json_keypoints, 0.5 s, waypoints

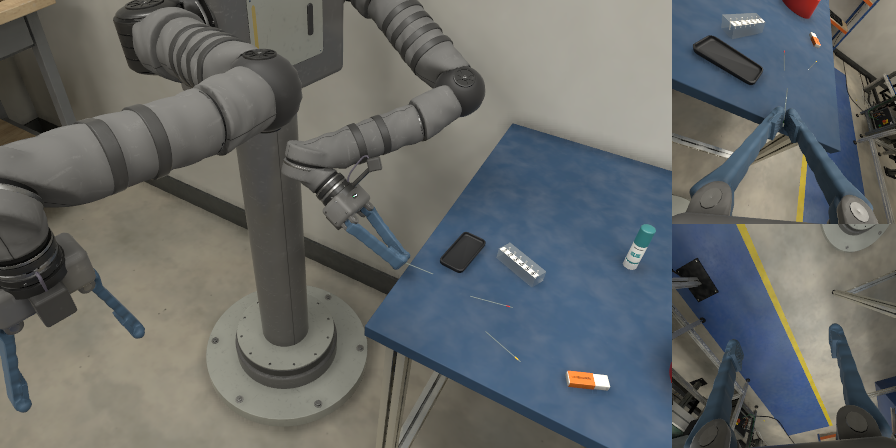R 441 -615 223, 0 0 -100, 0 100 0, 124. L 483 -78 32, 86 13 -50, 33 -88 33, 0. Camera 919 -661 784, -53 51 -68, 70 72 0
{"right": {"points": [441.4, -614.8, 343.0, 441.5, -686.8, 223.0, 441.4, -542.8, 223.0]}, "left": {"points": [380.6, -93.5, 92.5, 486.7, -86.6, 35.8, 480.0, -68.7, 29.1]}}

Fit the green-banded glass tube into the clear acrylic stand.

{"right": {"points": [441.4, -614.7, 343.1, 441.5, -686.9, 223.2, 441.4, -542.9, 223.0]}, "left": {"points": [451.3, -20.9, 174.8, 546.3, -19.2, 100.8, 532.8, -16.1, 86.3]}}
